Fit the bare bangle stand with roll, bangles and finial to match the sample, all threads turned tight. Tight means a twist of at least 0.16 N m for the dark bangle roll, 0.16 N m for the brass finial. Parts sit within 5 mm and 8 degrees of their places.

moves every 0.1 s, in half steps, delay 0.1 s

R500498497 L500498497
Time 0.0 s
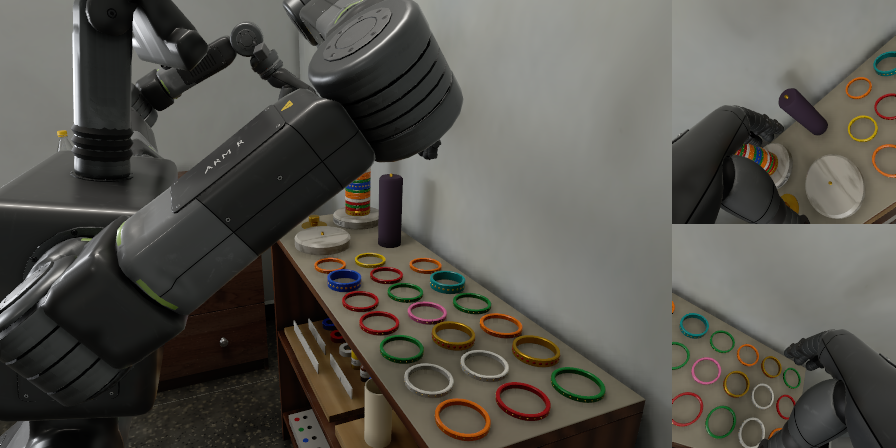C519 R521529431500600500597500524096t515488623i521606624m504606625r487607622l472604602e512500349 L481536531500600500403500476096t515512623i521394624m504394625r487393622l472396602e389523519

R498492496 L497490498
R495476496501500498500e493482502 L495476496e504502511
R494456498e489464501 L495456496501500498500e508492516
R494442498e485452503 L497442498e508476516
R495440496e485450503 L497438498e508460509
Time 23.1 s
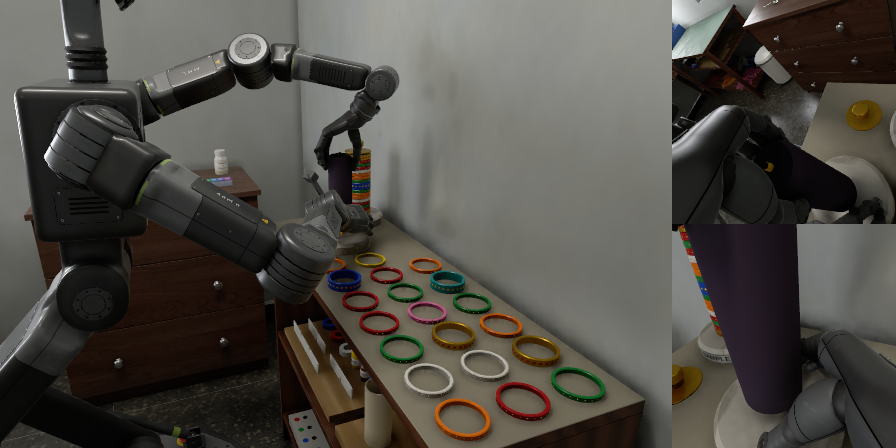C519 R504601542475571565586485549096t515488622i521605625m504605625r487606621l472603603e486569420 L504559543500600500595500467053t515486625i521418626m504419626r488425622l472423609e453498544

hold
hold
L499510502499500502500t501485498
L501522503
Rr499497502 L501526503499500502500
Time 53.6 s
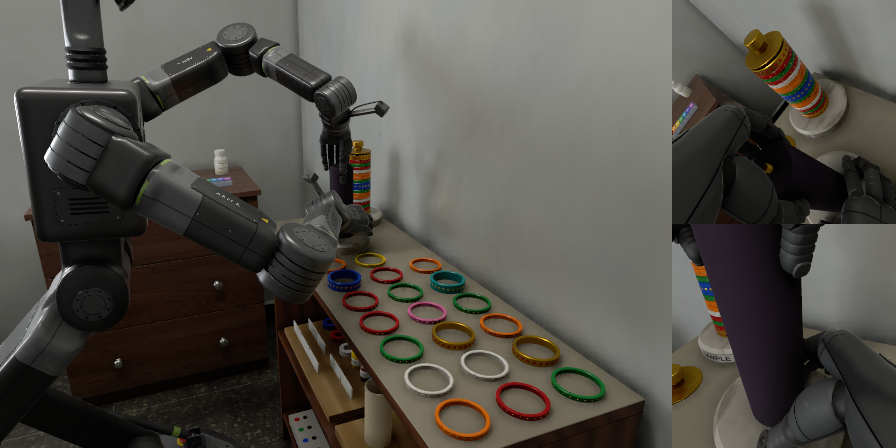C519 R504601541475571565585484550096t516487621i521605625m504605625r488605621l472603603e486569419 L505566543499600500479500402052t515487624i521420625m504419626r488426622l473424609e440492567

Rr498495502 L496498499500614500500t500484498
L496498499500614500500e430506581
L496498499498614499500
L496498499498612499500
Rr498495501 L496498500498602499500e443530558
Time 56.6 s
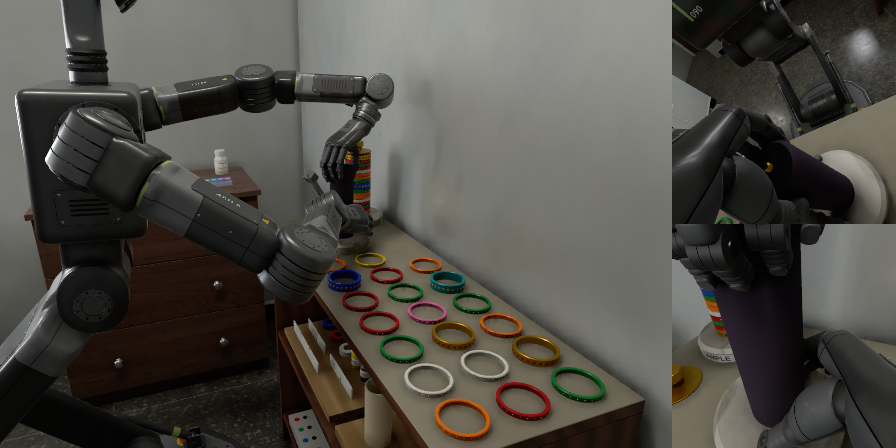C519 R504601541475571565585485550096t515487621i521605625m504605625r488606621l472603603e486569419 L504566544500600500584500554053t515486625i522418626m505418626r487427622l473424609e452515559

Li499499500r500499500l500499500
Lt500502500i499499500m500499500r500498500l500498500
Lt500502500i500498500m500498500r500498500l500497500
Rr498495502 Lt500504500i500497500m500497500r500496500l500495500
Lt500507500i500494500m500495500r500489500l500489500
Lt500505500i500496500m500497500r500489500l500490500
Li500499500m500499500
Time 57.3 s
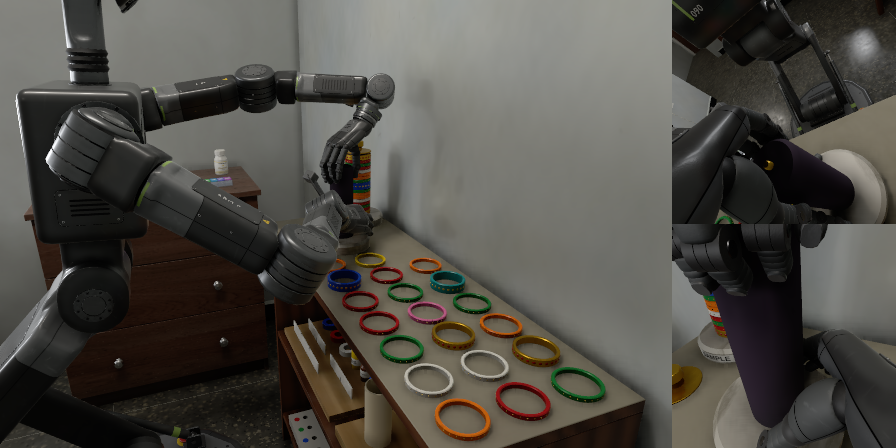C519 R504601541475572565585484550096t515487621i521605625m504605625r488605622l472603603e486569419 L505566544500600500584500554067t515493624i521411626m504412626r487415622l472412609e452515559

Li500502500l500498500
Rr498495501 L496498499500470500500
L496498499500428500500e463490565
L495498502500396500500
L494496500500384500500
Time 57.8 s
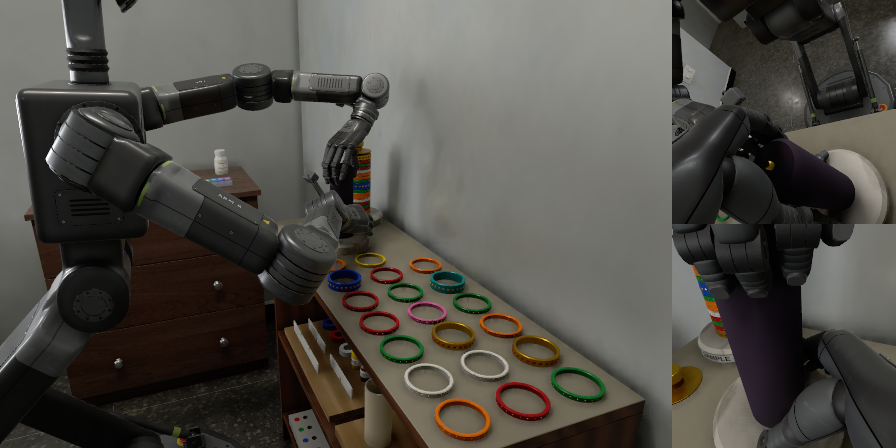C519 R505601542475571565585484550096t515487621i521605625m504605625r487605622l472603603e486569419 L504566544500600501557499582067t515494624i521413626m504412626r487413622l472410609e446513569

L494496498498382499500r500499500
L497494497498384499500
L499496497499386497500
L500496496499384497500e418456555
L500496496499390497500
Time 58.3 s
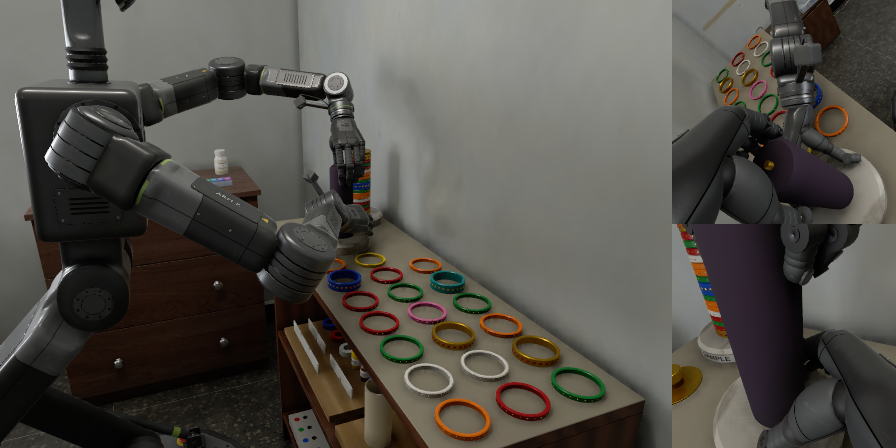C519 R505601542475572565585484550096t515487621i521605625m504605625r487605622l472603603e486569419 L504566544499600501462498592067t515494624i521413626m504412626r487412622l472410609e426507590

L500496496499400497500e450424507
L500496494499410497500
L500496494499428497500e486406463
L500498496498442499500
L499498497500450500500
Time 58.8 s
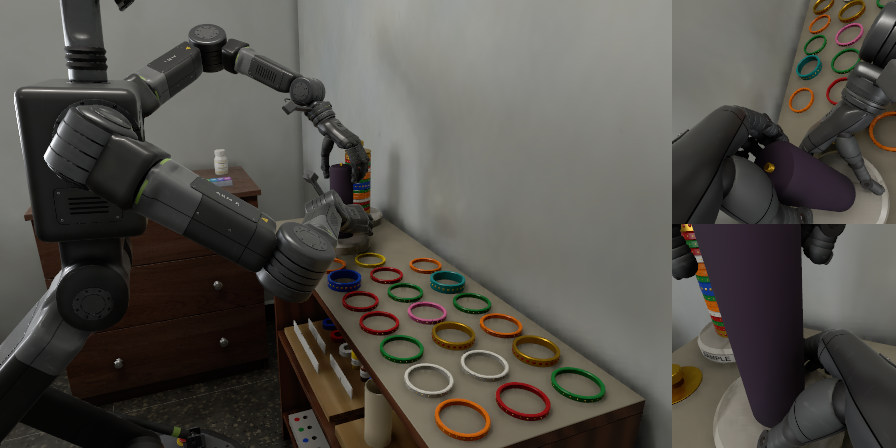C519 R504601542475572565585484550096t515487621i521605625m504605625r487605622l472603603e486569419 L504566543500600500411500545067t515494624i521413626m504412626r487412622l472410609e419487585

L499496497500452500500e510422431
L499496497502450501500e512446445
L501498498500446500500e510468461
Rr499495501 L500500500500446500500e512480468
L501498498500446500500e513488475
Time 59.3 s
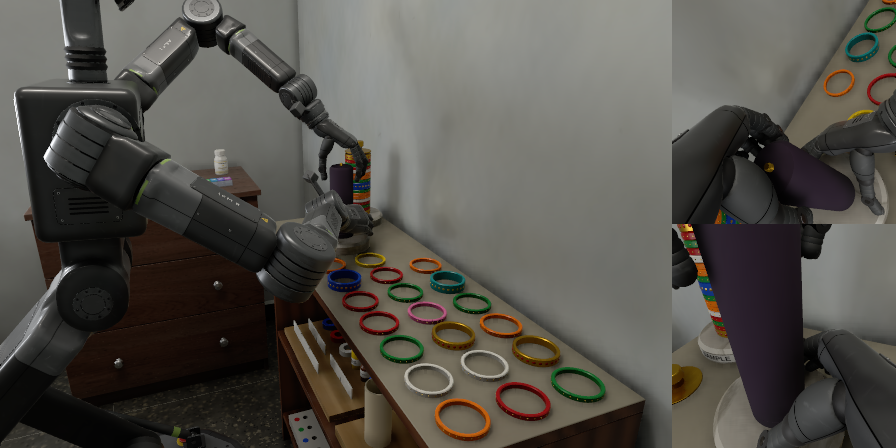C519 R504601542475572565585484550096t515487621i521605625m504605625r487605622l472603603e486569419 L504566543499600500400499504067t515494624i521413626m504412626r487412622l472410609e421474573

L501496498500436500500e519506488
L501498498500414500500e534530500
L503498499501396498500e551550500
L504498500501386498500e565562490
L503500499500384500500
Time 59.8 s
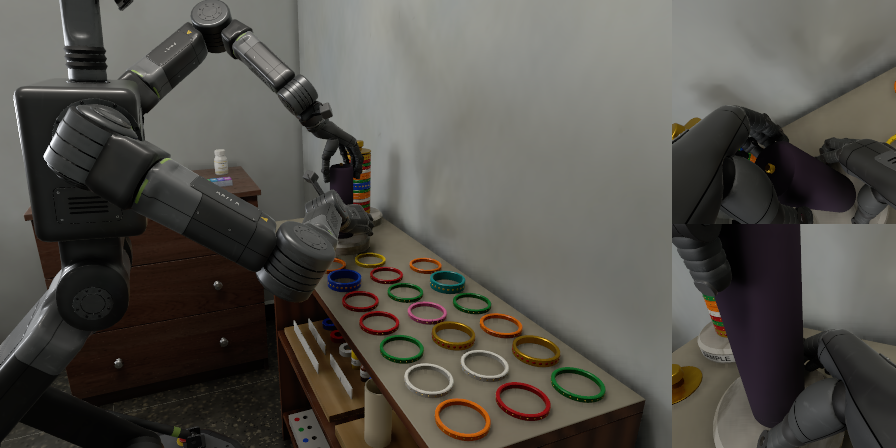C519 R505601542475572565585484550096t515487621i521605625m504605625r488605621l472603603e486568420 L505566543501600500424500435067t515494624i521413626m504412626r487412622l472410609e430482571

L500500500499386502500
L499498497501386503500e565552449
L498498499499386502500e563572463
L495502502499384502500
Rr498495502 L497500503499384502500e547542441
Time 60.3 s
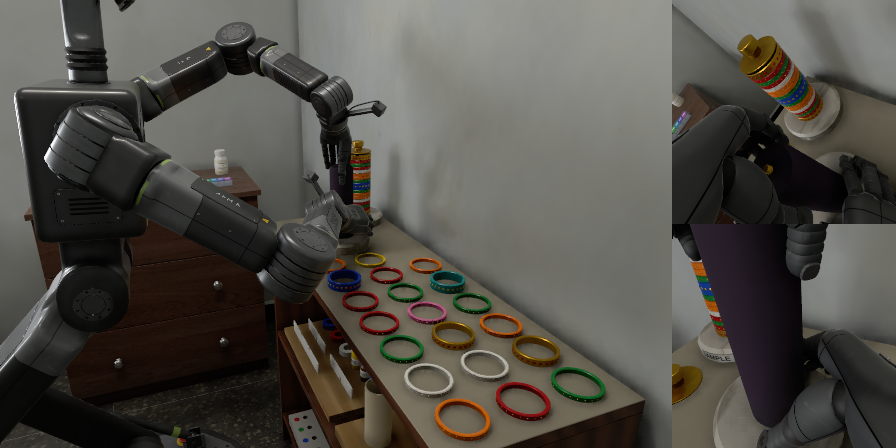C519 R505601542475572565585485550096t515487621i521605625m504605625r488605621l472603603e486569419 L505566544500600500512500401067t515494624i521413626m504412626r487412622l472410609e446494560

L496500499499384502500
L498498499500386500500
L497500501500404500500
L497500503500444500500
hold
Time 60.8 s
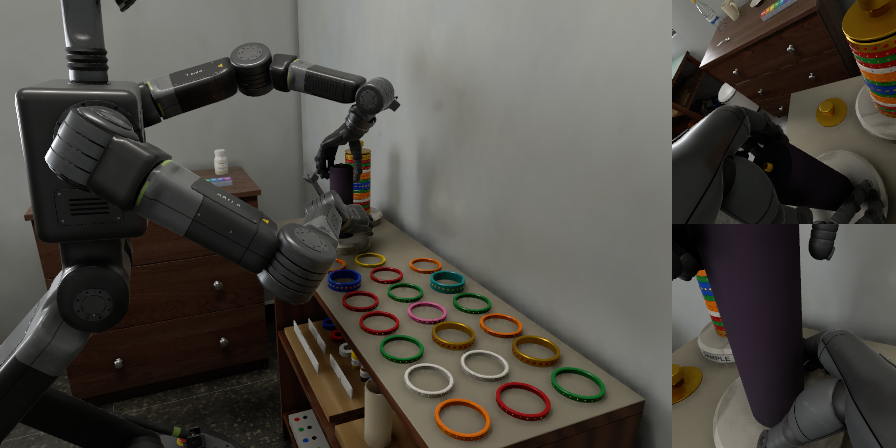C519 R505601541475571565585484550096t515487621i521605625m504605625r488605622l472603603e486569419 L505566544500600500582500443067t515494624i521413626m504412626r487412622l472410609e453505550

hold
Rr498495501
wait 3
L500498500
Rr498495501
hold
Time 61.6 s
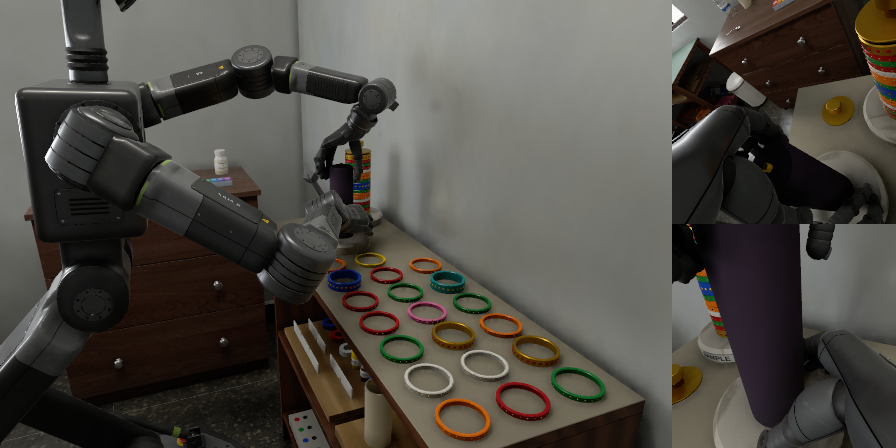C519 R504601541475571565585484550096t515487621i521605625m504605625r488605622l472603603e486569419 L505566544500600500582500443067t515494624i521413626m504412626r487412622l472410609e453505550

hold
Lt500496500i500503500m500505500r500505500l500504500
Lt500490500i500508500m500510500r500510500l500509500
L498498499t500497500i500500499m500501499r500505500l500504500
Lt500488499i500504500m500502499r500502500l500502500
Lt501478496i500510499m500505498
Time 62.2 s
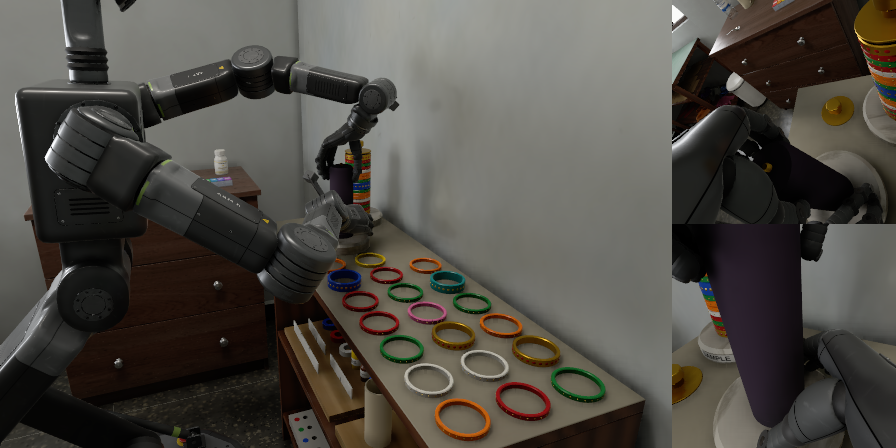C519 R504601541475571565585484550096t515487621i521605625m504605625r487605621l472603603e486569419 L505566544500600500582500443057t515488624i521416625m504416625r487419622l472417609e453505550

Lt502466492i500519498m500511498r500503500l500503500
Lt502469492m500511498
Li499519497m500513498r500505500l500504500
L496496499500516500500t502472493i499518497e496486499
L498498499500556500500t502475495i499516498m500512499
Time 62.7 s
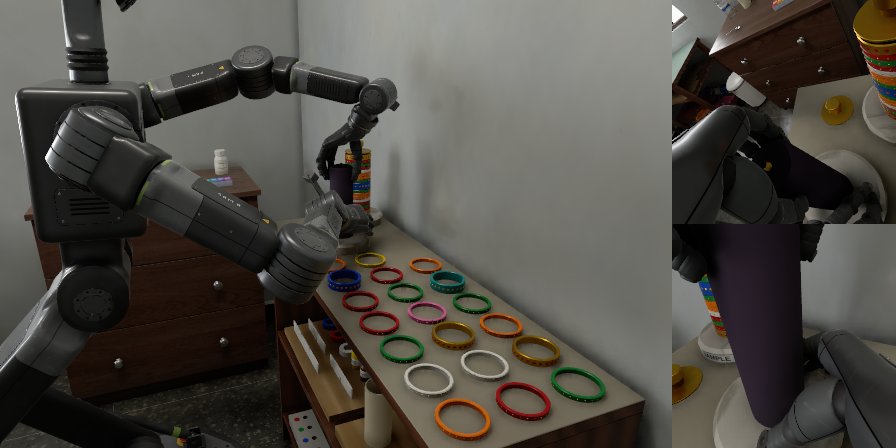C519 R505601541475571565585484550096t515487621i521605625m504605625r488605621l472603603e486569419 L505566544500600500582500443051t516484624i521418625m504417625r487423622l472421609e453504550

L498498499500594500500t501478496i499514499m500510499
L499498497500612500500t500481497i500512499m500509499e468448535
L499498497500614500500t500483497i500510499m500508499
L498498499500614500500t499484497m501507499
L498498499500614500500t500484498i500509499e453486576
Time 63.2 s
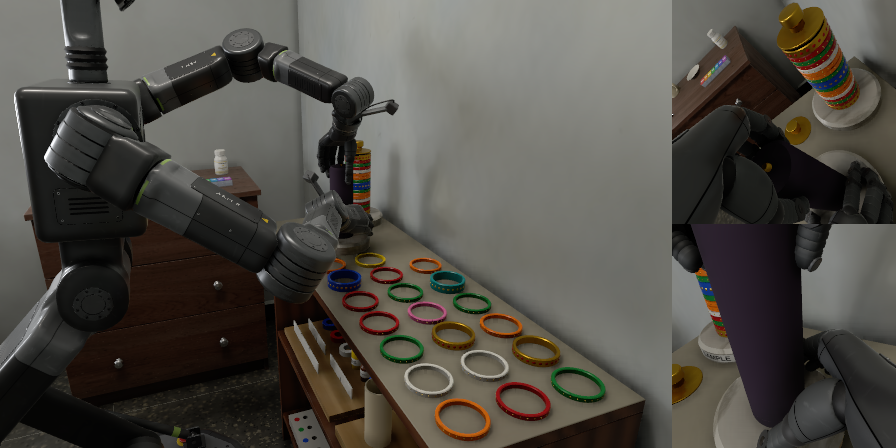C519 R504601541475571565585484550096t515487621i521605625m504605625r487606621l472603603e486569419 L505566543500600500514500401052t516485624i521419626m504418626r487424622l472422609e445493560

L498498499500614500500
L498498499498614499500t500482497
L496498499498612499500
L496498499499614497500t500480497e430510579
Rr498494502 L497498501499614497500
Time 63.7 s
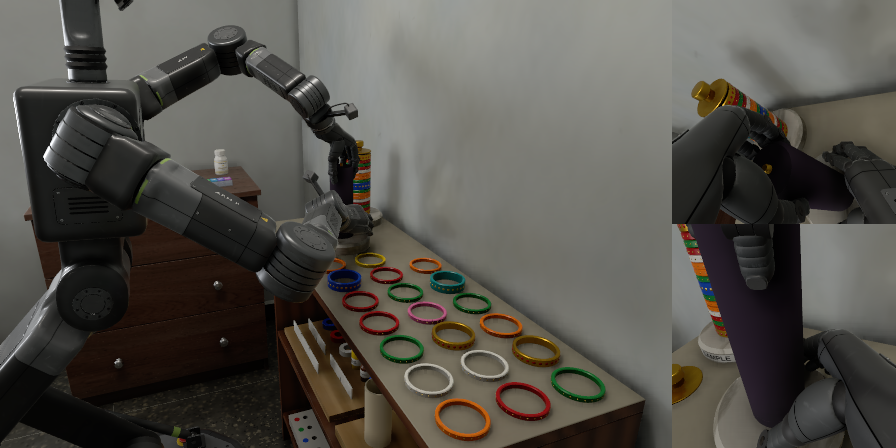C519 R504601541475571565585484550096t515487621i521605625m504605625r487606621l472603603e486569419 L505566542499600500426499433052t515486624i521419625m504418625r487424622l472422609e430493580

L497498501498610499500
L499498502498600499500e446530555
L499498502498590499500
L499498502498582499500
L501498503498578499500
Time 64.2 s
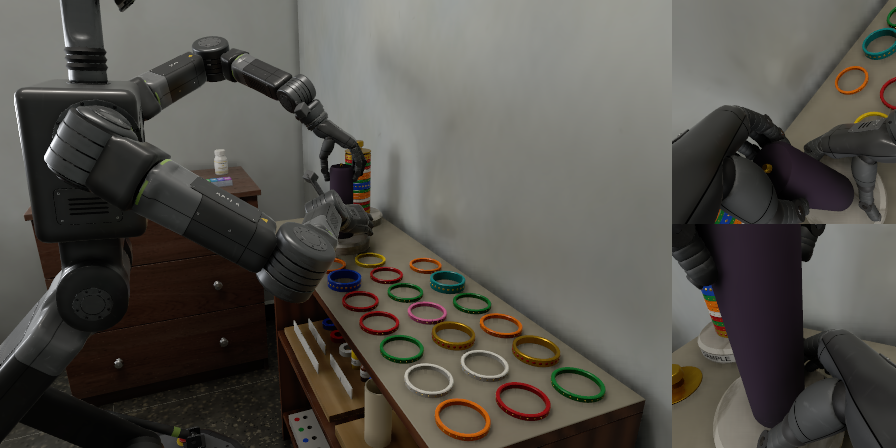C519 R504601542475572565585484550096t515487621i521605625m504605625r487605622l472603603e486569419 L504566542499600501401499515052t515486624i521419625m504418625r487424622l472422609e418500592

L501498503498578499500e497572525
L501498503498582499500
L501498503497584501500
L501498503497588501500
Rr499495501 L503498503497598501500
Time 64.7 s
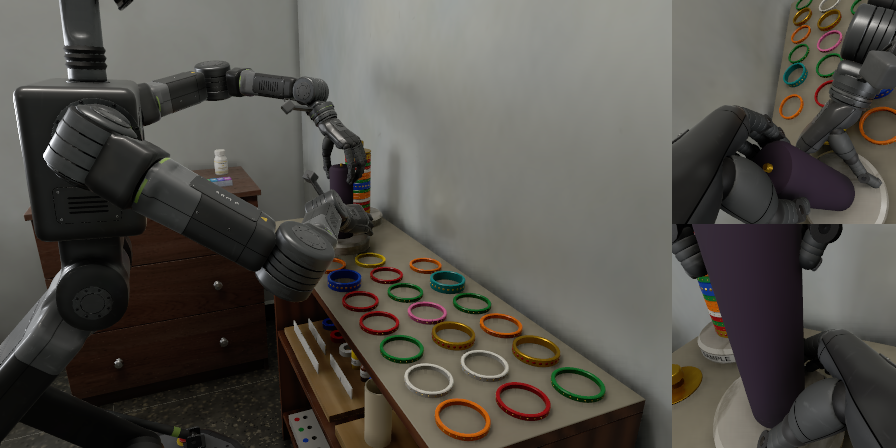C519 R504601542475572565585484549096t515487621i521605625m504605625r487605622l472603603e486569419 L504566543500600501434499575052t516486625i522419625m505418625r487424622l472422609e421515595

L504498501497610501500
L502498501499614502500i499510499m500507499e586524434
L502498501499616502500
L503498499499616502500
L503498499499610504500t495482497i500512499m500508499e584496393
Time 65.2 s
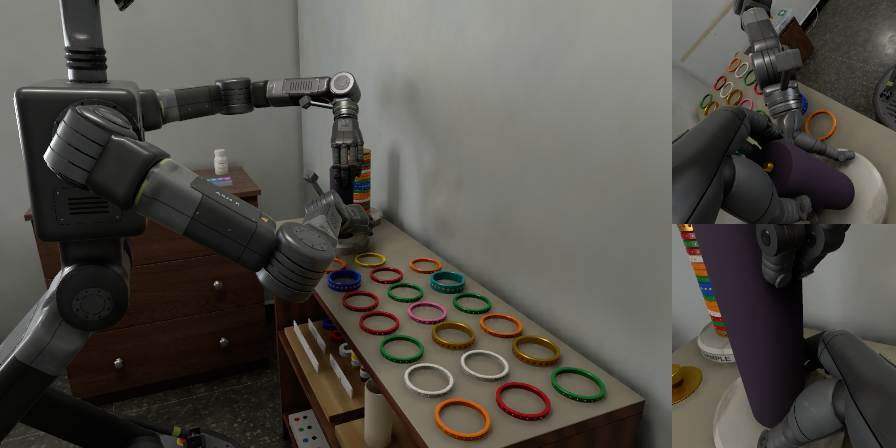C519 R505601542475572565585484549096t515487621i521605625m504605625r487605622l472603603e486569419 L504566544501600501521499598052t519484625i521417625m504417626r487424622l472422609e440522579

L501498498499586504500
L499498497499566502500t491483497
L499498497499554502500t488484496m502508498e533492440
L500500496499552502500t486485496e529470438
L503498492499542502500t485488497i500508499r501503499e524460441
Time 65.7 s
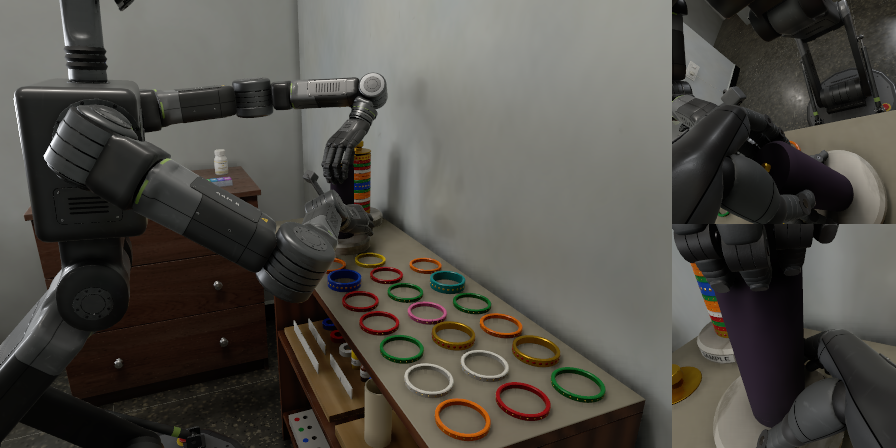C519 R505601542476572565586484549096t516488621i521605625m504605625r487606621l472603603e486569419 L504566545500600500575500566050t522483624i521419625m503417626r487424622l472422609e451518562

L502496494502526501500e515472461
L500496494t487485497i500509499
hold
Lt487483497i500510499r500501500
Lt490486497i500508499m501507499
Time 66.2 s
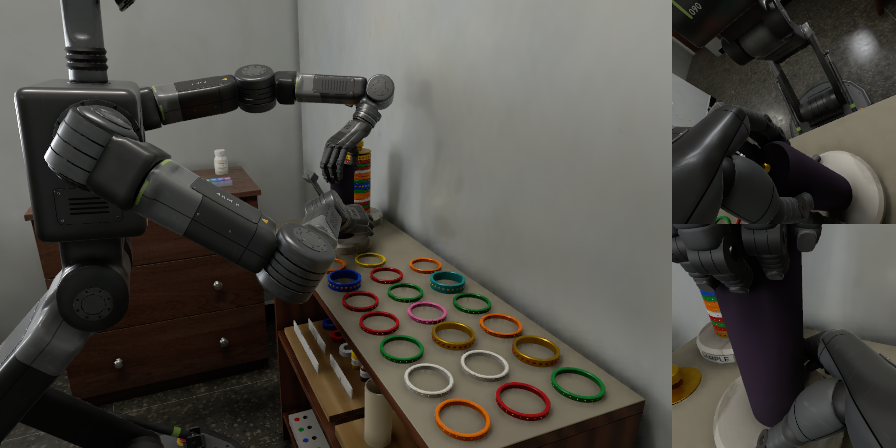C519 R505601542476572565586484549096t516488621i521605625m504605625r487606621l472603603e486569419 L504566545500600501584500555050t520484624i522419625m504418625r487425621l472422609e452515558

Rr500494502 Lt495494499i500503500m501503500
Lt500501500i500499500m500499500r501500500
Rr500493502 Lt500501500i500499500r500499500l500499500
Lt499502500i499498500m500498500r500498500l500497500
Lt499502500i499498500m500498500r500497500l500496500
Rr499493501 Lt499504500i500496500m500496500r500495500l500494500
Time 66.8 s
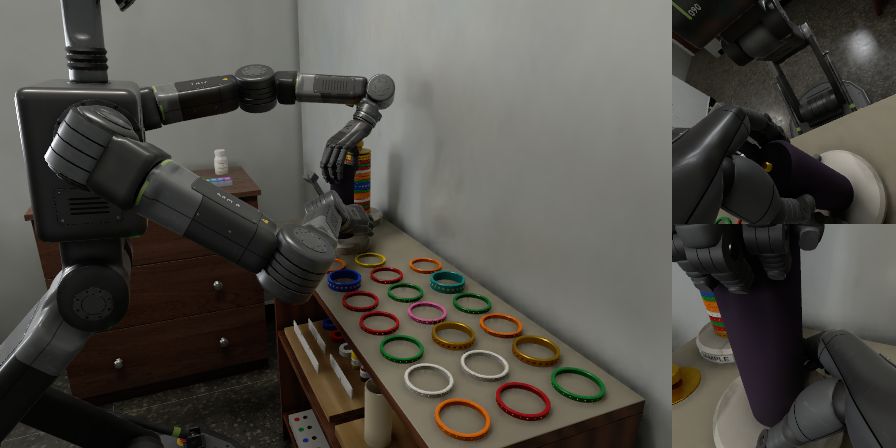C519 R505601541476572565586484549096t516488621i521605625m504605625r488606622l472603603e486569419 L505566544500600500584500554056t521487624i522417625m504416625r487423621l472420609e453515558

Lt496508500i500495500m500495500r500489500l501493500
Lt495506500i500497500m500498500
hold
L498496499m500501500l500498499
L498474499500494500500t499500500e497486497
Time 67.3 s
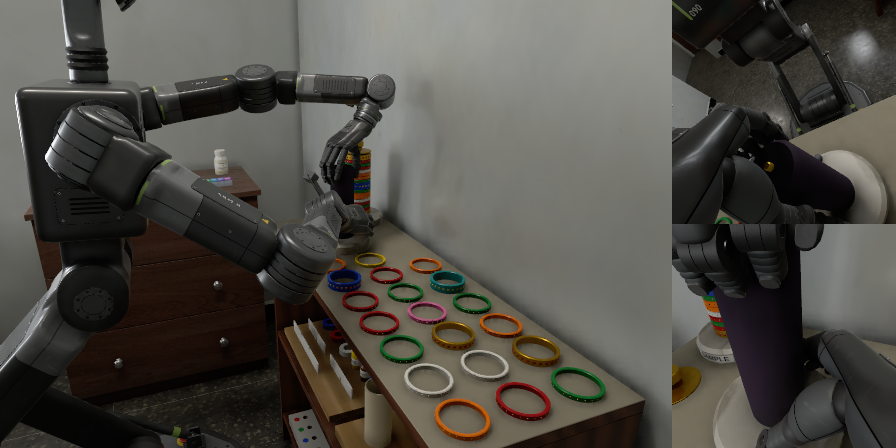C519 R505601541476572565586484549096t516488621i521605625m504605625r488606621l472603603e486569419 L505566544500600500584500554067t516494624i521412625m504412625r487412621l473412609e453515558

R494506498 L498446499500486500500t499500500e496464494
R496490494r499493502e501498498 L496414500500476500500e489438494
R500468487e510480489 L496394500500470500500e486422486
R511454459e519466460 L486396516500464500500e473428509
R524452428t502501502r500502500e519454430 L474408535500462500500e460448545
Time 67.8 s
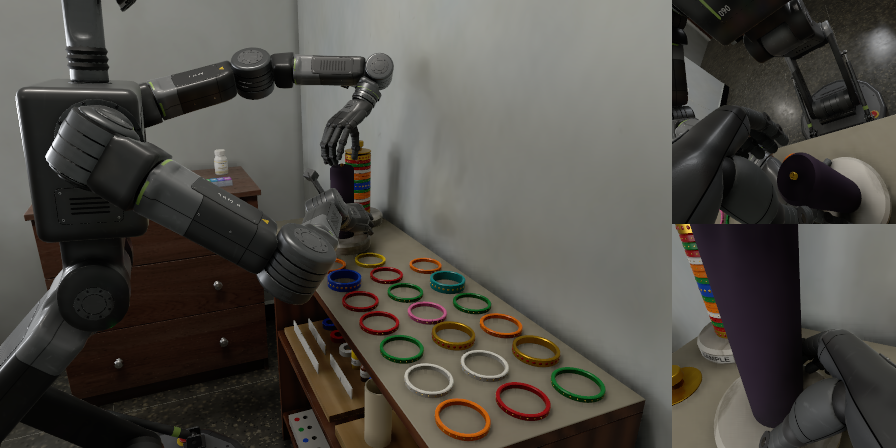C519 R505598540475572565586485550096t512487620i521605625m504605625r487600623l472603603e487566416 L504549544500600500574500568067t515494624i521412625m504412625r487412621l473410608e449499557

R533464404496502500500t503502503r501505499e513454413 L458438563498460499500e443476586
R537468401492504499500r501505499e508448414 L449458581498460499500e430492604
R539478399485508499500e504448420 L443474592500460500500e422500601
R542486398482512498500e499450427 L440474593500460500500e420494585
R542492398477514498500 L442476589500460500500e421492571
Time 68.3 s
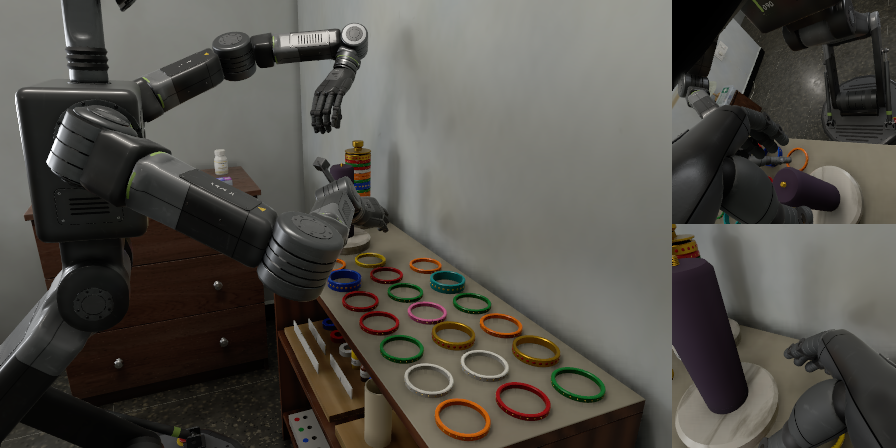C519 R514590516478576561588488547096t515489623i521605625m504605625r488605622l472603603e489554396 L494536562500600500546500589067t515494624i521412625m504412625r487412621l473410608e431495580

R544496399475514497500 L442476587500460500500e422494561
R546496398474514497500 L442476589500460500500e425494553
R546498398474516497500 L444478588500460500500e428496544
R545494400474516497500 L452480574500466500500
R543494401474514497500 L462484556500472500500
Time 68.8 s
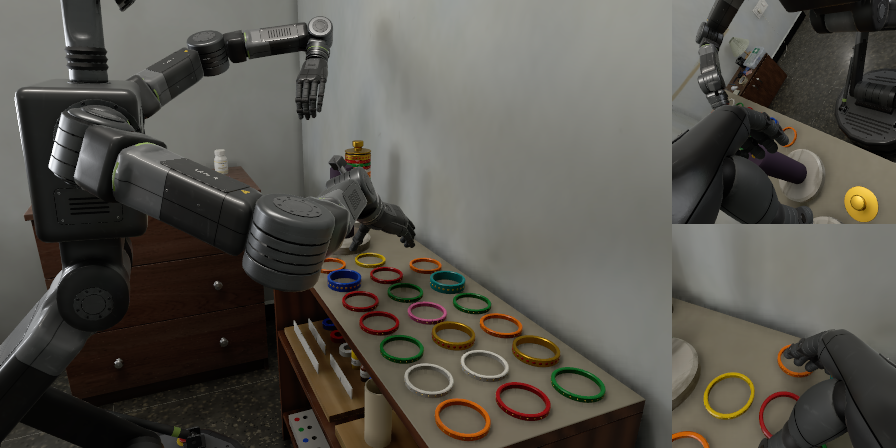C519 R526590490488588546593494536096t515489623i521605625m504605625r488605622l472603603e486544382 L480531584500600500513500599067t515494624i521412625m504412625r487412621l473410608e412494593

R546496398474514497500 L477490532502452501500
R547498396474516497500 L491494514502422501500e422516537
R546496398474516497500 L496496500500402500500e406526542
R544494399474516497500 L496496499500396500500
R545496400474516497500 L496496499500396500500
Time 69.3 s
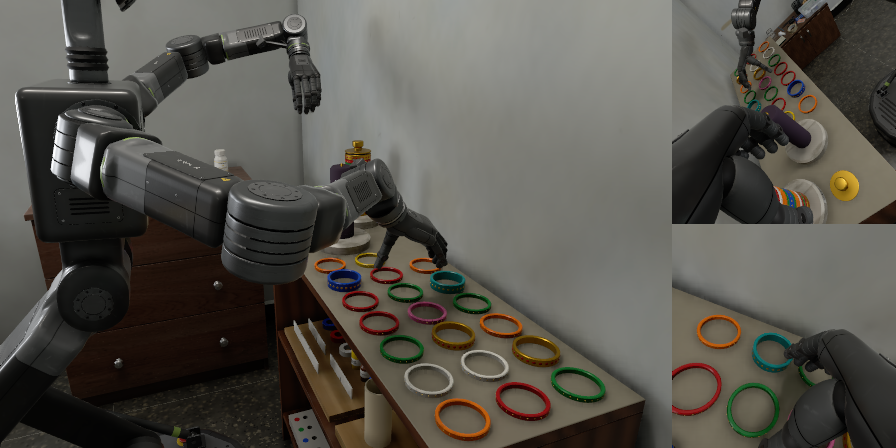C519 R538590465495596526597499525096t515489623i521605625m504605625r488605622l472603603e482538373 L476529590499600500457499590067t515494624i521412625m504412625r487412621l473410608e393498601

R545500400475516497500 L499496497501396498500e415500511
R547510400475516497500 L501498496501394498500
R544518403475514497500 L500498496501398498500
R537524418480512497500 L499498497499428497500
R527522438484508498500 L499496497499466497500
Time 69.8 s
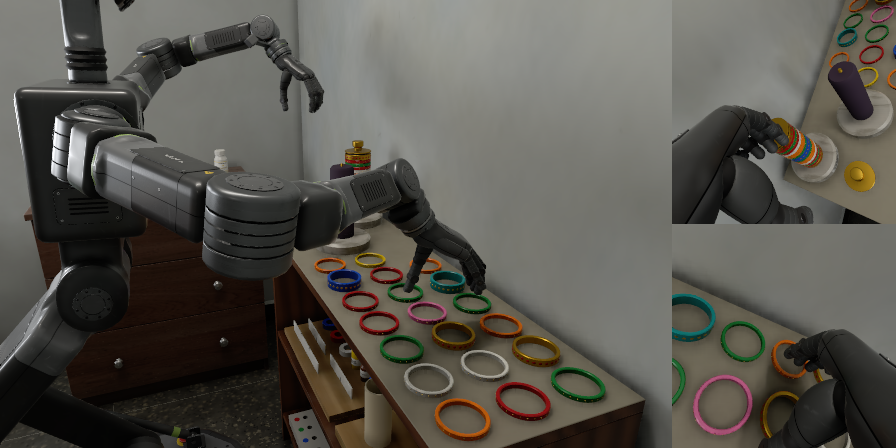C519 R549592440499600506599500512096t515489623i521605625m504605625r488605622l472603603e479536369 L476529590499600500403499525067t515494624i521412625m504412625r487412621l473410608e377498603

R515516465490506498500
hold
R501500498
hold
hold
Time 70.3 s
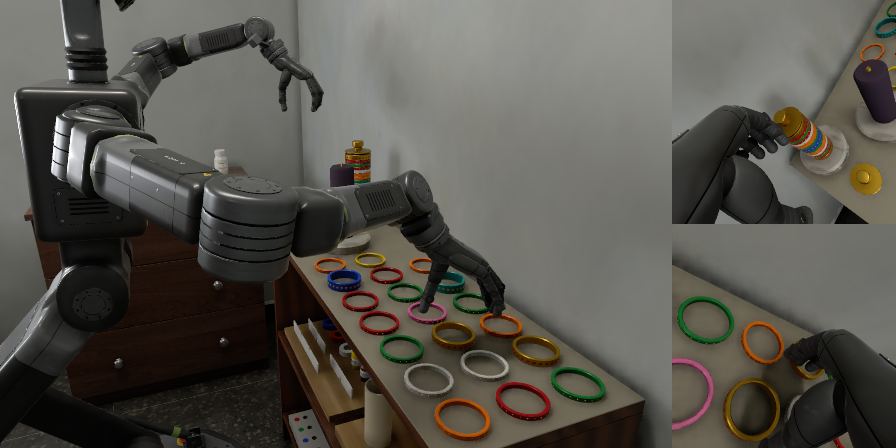C519 R552595433500600500600500509096t515489623i521605625m504605625r488605622l472603603e479536369 L476529590500600500402500518067t515494624i521412625m504412625r487412621l473410608e377497603

L498498499
Rt500501500i500497501m500498500
R497506497t500507501i500491501m500493500r500494500l500496502
R496516494t500512501i500487501m500488500r500489500l500493504
R496524494t500514500i500490499m500488500r500489500
R497526497t500512500i500491499m500488500r500489500l501494503
R498534499t500501500i500501500m500499500l501492503
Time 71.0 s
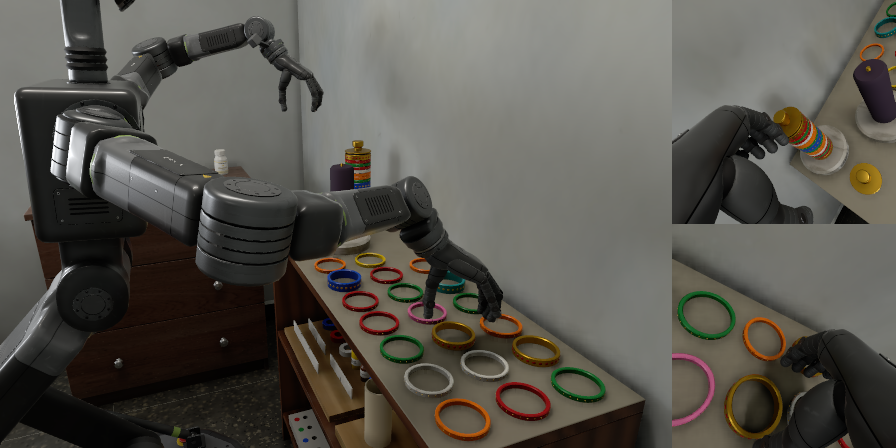C519 R552599432500600500600500509072t515503624i521590625m504591625r488593622l472596606e479537369 L476529590500600500402500518067t515494624i521412625m504412625r487412621l473410608e377497603

R498542499t500509500i500495500m500495500r500493500l500491502
R498542499t500504500r500499500l500499500
R498534499t500506500i500498500m500498500r500498500l500498500
R497520501t501510499i500495500m500497499r500494500l500496500
Rt501508500i500497500m500498500l500493501
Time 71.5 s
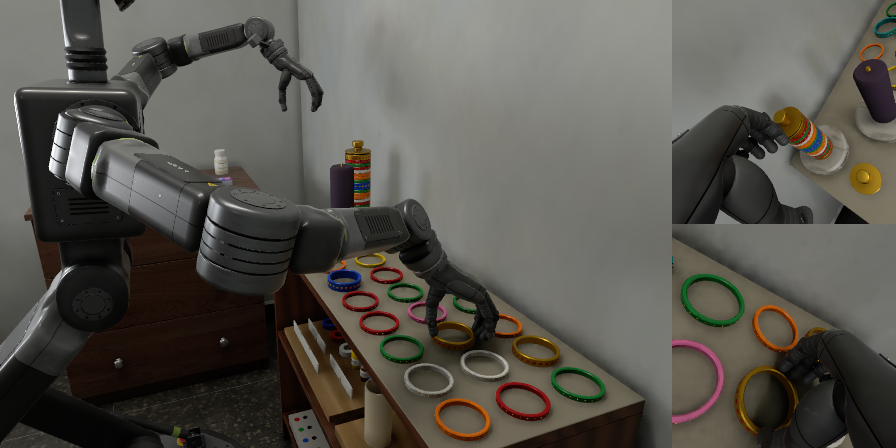C519 R552606433500600500600500509062t514508624i521586625m504586625r488586622l472588609e479540370 L476529590500600500402500518067t515494624i521412625m504412625r487412621l473410608e377497603

R499516497i500496500
Rt502506500m500498500
Rl500499500
R499514497t502505500i500497500m500499500
R498494499t501503501i500498500
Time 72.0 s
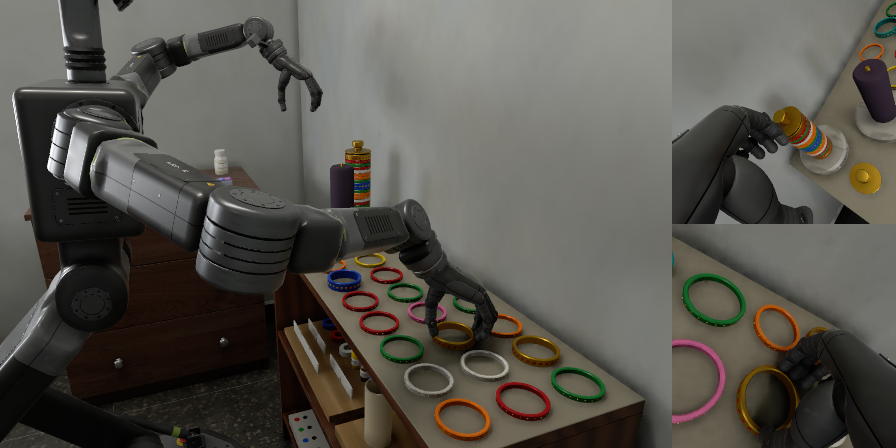C519 R552606433500600500600500509059t514510624i521586625m504584625r488580622l472582609e479540370 L476529590500600500402500518067t515494624i521412625m504412625r487412621l473410608e377497603

R497466501500498500500t501502501
R490438522501496498500m500501500e501474496
R479422546501494498500t501498500m500501500r500504500l500504500
R465426572501492498500
R459438587500492500500t500498500m500499500l500503500
